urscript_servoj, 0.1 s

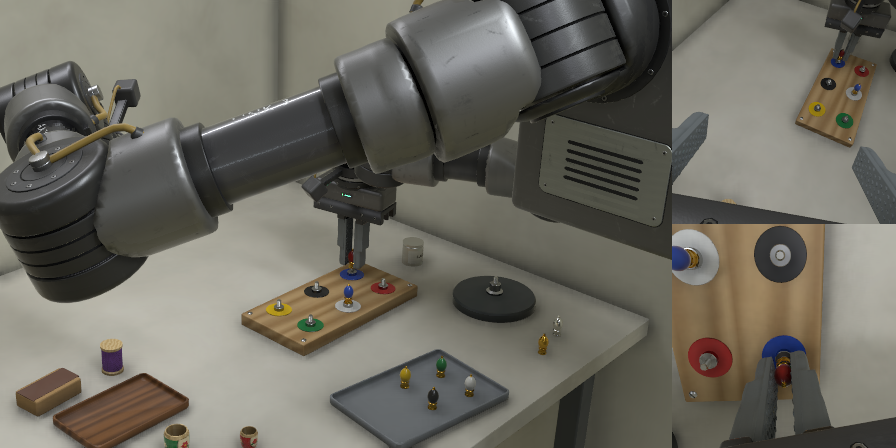R joints 32 -6 -22 65 43 -99 58, 580 -150 47, 0 0 -100, 98 18 0, 12. L joints 56 49 -60 94 -50 8 -133, 590 198 242, 28 -74 -61, -96 -26 -11, 110. Torso joints 845. Base. Camera -351 988 771, 59 -69 -42, -75 -66 3
servoj([0.5517, -0.1056, -0.3793, 1.1399, 0.7592, -1.7355, 1.0192]) # right
rq_move(227) # right
servoj([0.9859, 0.8472, -1.0509, 1.6383, -0.8812, 0.1388, -2.3168]) # left
rq_move(0) # left
set_torso([0.845])
set_base([0.000, 0.000, 0.0000])

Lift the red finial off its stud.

servoj([0.5224, -0.0954, -0.3359, 1.1996, 0.5399, -1.7399, 0.7192]) # right
rq_move(255) # right
servoj([0.9854, 0.8481, -1.0506, 1.6395, -0.8807, 0.1389, -2.3166]) # left
set_base([0.000, 0.000, 0.0001])
